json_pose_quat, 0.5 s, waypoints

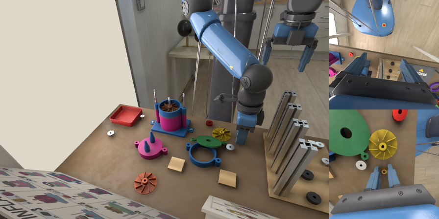R 370 85 14, 0 0 -100, -100 1 0, 23. L 212 171 213, 0 0 -100, 0 100 0, 94. Base. Camera 830 22 462, -73 -33 -60, -36 93 -8
{"right": {"position": [0.370, 0.085, 0.014], "rotation": [0.001, 0.704, -0.710, 0.000], "gripper": 0.023}, "left": {"position": [0.212, 0.171, 0.213], "rotation": [0.000, 0.000, -1.000, 0.000], "gripper": 0.094}, "base": [0.000, 0.000, 0.000]}

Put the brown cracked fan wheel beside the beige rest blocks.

{"right": {"position": [0.370, 0.065, 0.064], "gripper": 0.028}}
